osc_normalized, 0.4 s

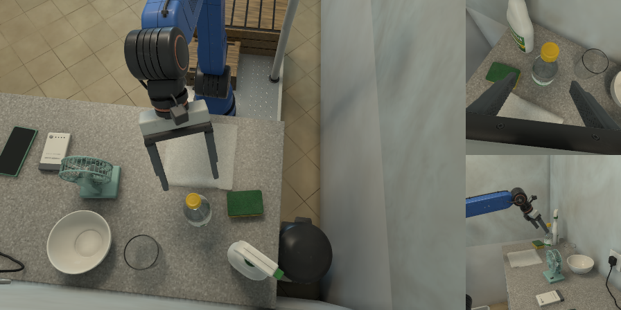R 842 -31 191, 54 20 -82, 35 -94 0, 100. Camera 1036 69 863, -36 -2 -93, -10 99 2

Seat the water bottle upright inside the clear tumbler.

[0.239, 0.077, -0.323, 0.000, 0.000, 0.000, -0.56]
